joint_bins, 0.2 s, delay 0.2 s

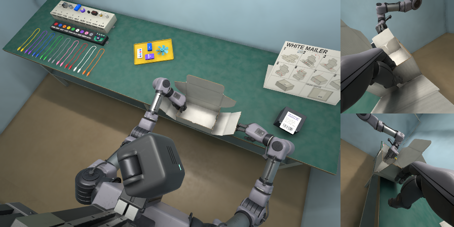R joints 24 30 90 85 -85 -60, 551 -273 89, 15 39 -91, 31 85 42, 52, tips 15 13 124, 24 80 125, 5 80 125, -11 40 66, -27 38 59. L joints 44 -2 61 50 -107 -75, 577 107 45, -13 -20 -97, 4 98 -20, 0, tips 15 -37 124, 21 -51 126, 5 -51 127, -12 -42 58, -28 -40 51. Torso joints 470. Base. Camera 170 -109 1109, 31 23 -92, 39 -92 -10

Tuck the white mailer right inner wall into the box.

132 117 131 126 123 130 139 128 128 128 128 128 128 128 128 128 128 128 128 128 128 128 128 128 128 128 128 128 0 128 128 128 128 128 128 128 128 128 128 128 128 128 128 128 128 128 128 128
